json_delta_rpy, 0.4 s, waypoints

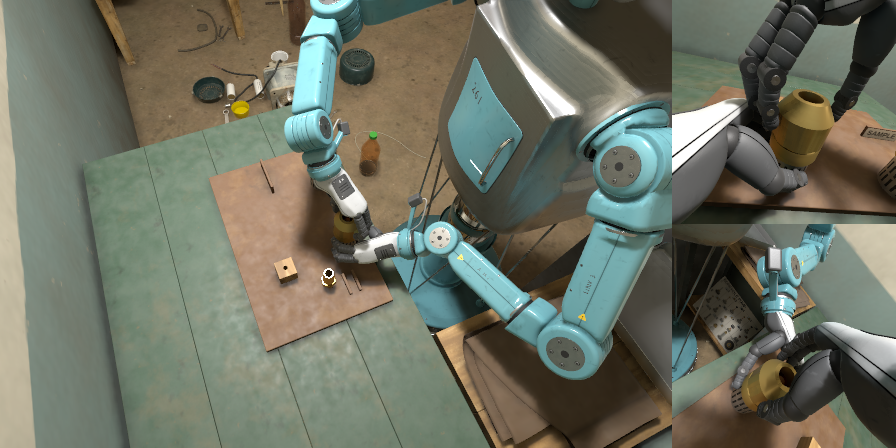R 409 57 895, -1 1 -100, -41 91 1, 60, tips 15 9 124, 24 84 126, 7 84 126. L 410 59 826, 34 -73 -59, -91 -42 0, 42, tips 15 -17 124, 21 -74 125, 4 -75 125. Base. Camera 569 457 1664, -15 -45 -88, -96 26 3

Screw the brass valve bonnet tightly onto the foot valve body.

{"right": {"position": {"x": 0.2, "y": -1.0, "z": -1.0}, "rotation": {"roll": -0.1, "pitch": -0.1, "yaw": -0.1}, "grip": 0.52, "thumb": {"thumb_x": 0.0, "thumb_y": 0.3, "thumb_z": 0.0}, "index": {"index_x": 0.0, "index_y": -6.0, "index_z": 0.0}, "middle": {"middle_x": 0.0, "middle_y": -6.5, "middle_z": 0.0}}, "left": {"position": {"x": 0.4, "y": -0.4, "z": 1.1}, "rotation": {"roll": 0.0, "pitch": -0.1, "yaw": 0.1}, "grip": 0.29, "thumb": {"thumb_x": 3.9, "thumb_y": -39.0, "thumb_z": -12.9}, "index": {"index_x": -1.3, "index_y": 24.9, "index_z": -7.9}, "middle": {"middle_x": 0.4, "middle_y": 14.8, "middle_z": -5.0}}, "base": {"forward": 0.1, "left": -0.1, "turn_left": 0.0}}
